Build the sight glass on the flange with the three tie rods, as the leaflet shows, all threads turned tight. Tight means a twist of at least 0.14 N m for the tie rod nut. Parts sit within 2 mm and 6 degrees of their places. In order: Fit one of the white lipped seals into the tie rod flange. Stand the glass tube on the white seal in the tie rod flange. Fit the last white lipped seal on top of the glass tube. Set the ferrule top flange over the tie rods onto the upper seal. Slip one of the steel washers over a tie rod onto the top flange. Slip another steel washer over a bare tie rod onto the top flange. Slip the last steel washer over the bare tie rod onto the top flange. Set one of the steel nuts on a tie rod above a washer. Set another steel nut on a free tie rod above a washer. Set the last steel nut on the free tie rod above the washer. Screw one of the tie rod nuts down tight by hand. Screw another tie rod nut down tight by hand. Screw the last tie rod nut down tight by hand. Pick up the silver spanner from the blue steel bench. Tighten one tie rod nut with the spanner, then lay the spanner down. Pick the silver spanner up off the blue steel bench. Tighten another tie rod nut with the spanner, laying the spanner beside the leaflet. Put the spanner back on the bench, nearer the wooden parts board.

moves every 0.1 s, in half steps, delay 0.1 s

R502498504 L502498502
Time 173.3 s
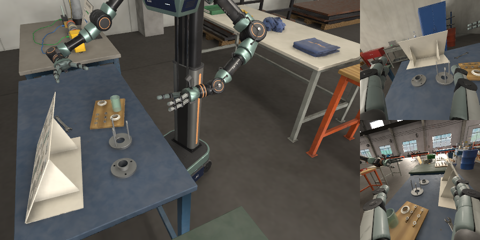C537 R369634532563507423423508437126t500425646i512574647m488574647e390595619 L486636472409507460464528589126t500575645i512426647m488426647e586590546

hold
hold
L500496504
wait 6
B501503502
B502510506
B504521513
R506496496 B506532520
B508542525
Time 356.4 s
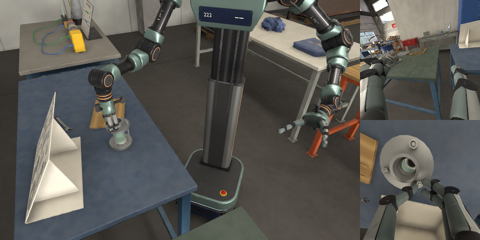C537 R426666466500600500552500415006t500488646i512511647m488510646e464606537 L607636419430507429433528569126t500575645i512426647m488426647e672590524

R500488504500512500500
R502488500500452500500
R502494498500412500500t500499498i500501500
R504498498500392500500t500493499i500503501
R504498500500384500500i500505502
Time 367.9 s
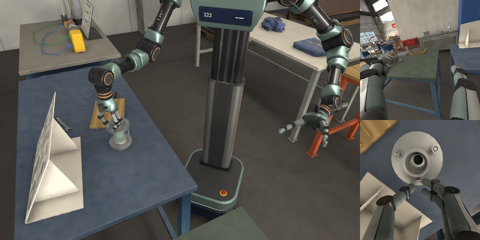C537 R428664466500600500594500465011t500483647i512512647m488510646e464606537 L607636419430507429433528569126t500575645i512426647m488426647e672590524

Rt500505499
hold
hold
R502510502500470500500
R502520502500452500500
R500516502500504500500
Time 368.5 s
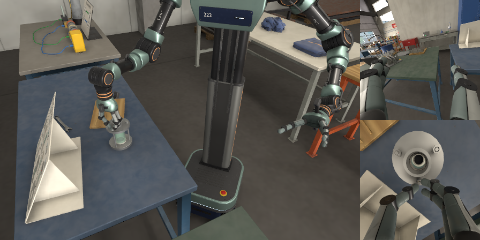C537 R428664466500600500596500473004t500489646i512510647m488510646e464606536 L607636419430507429433528569126t500575645i512426647m488426647e672590524

R498508504500572500500
R496506506500606500500i500498500
R495504508498616500500t500502500i500497500
R497504508498616498500t500502499i500496499
R497502508500616498500t500503499i500495499
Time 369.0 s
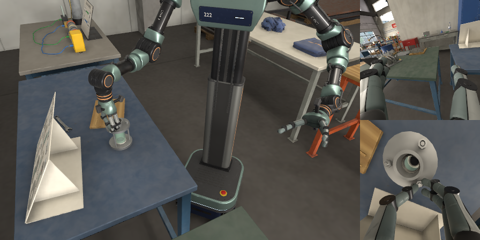C537 R427666466499600500576500435005t500488646i512511647m488510646e464606536 L607636419430507429433528569126t500575645i512426647m488426647e672590524

R499498508500574498500t500504498i500494498
R500490504500510500500
R502490500500452500500
R502492498500412500500t500499501i500500499
R504496500500392500500i500504500
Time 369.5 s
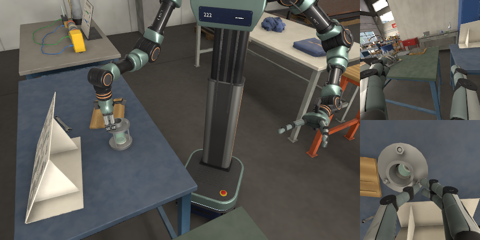C537 R427665466500600500538500408000t500491644i512507646m488510646e463606537 L607636419430507429433528569126t500575645i512426647m488426647e672590524

R504498500500386500500i500506501
R504504500500394500500i500503501
R504512500500408500500i500500501
R502512500500458500500
R500508502500538500500i500498500
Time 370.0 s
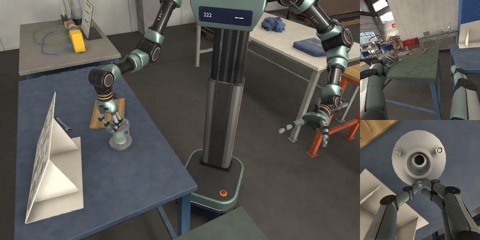C537 R427665466500600500596500471004t500489646i512512647m488510646e464606536 L607636419430507429433528569126t500575645i512426647m488426647e672590524

R498504504498594500500t500501499i500496499
R496502506498614500500t500503498i500494498
R497502508500618500500t500505497i500493497
R497500508500616498500t500506497i500492496
R497498508500598498500t500507498i500491496
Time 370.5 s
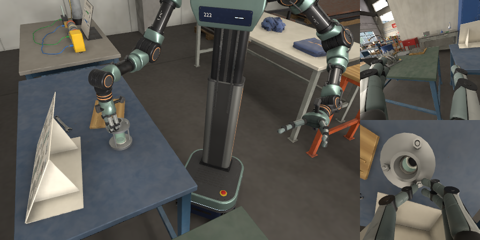C537 R427666466500600500560500420006t500488645i512511647m488510646e464606537 L607636419430507429433528569126t500575645i512426647m488426647e672590524

R500490506500540500500t500509498i500490496
R502486502500480500500
R502490500500430500500
R502494498500400500500t500494502i500503502
R504496498500386500500t500490502i500506502
